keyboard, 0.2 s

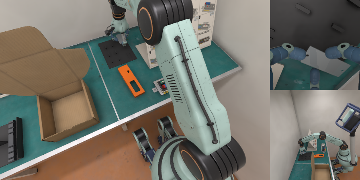R -79 520 591, 0 100 1, -38 -1 93, 37, tips 0 -25 132, 24 13 133, -24 13 133. Base. Head -25 63. Camera 547, 0 89 45, 100 0 0

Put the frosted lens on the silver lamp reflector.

> r4 x4
